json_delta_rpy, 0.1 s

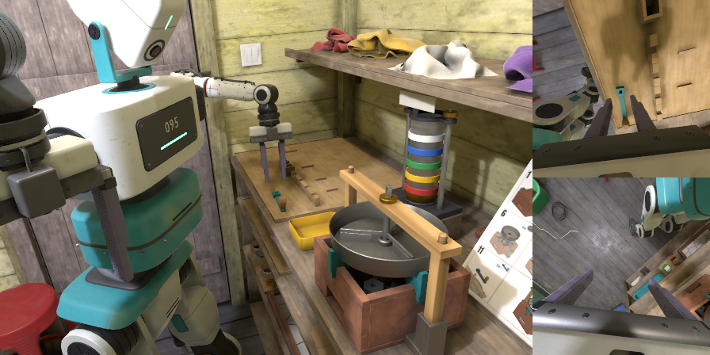R 240 -400 1137, 0 0 -100, 34 94 0, 128. L 213 434 919, 10 -18 -98, 89 46 1, 42. Base. Camera 557 -632 1403, -30 87 -40, 95 30 -7

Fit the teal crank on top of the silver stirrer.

{"left": {"position": {"x": 0.0, "y": -0.1, "z": -7.9}, "rotation": {"roll": 0.1, "pitch": 0.2, "yaw": 0.3}}}
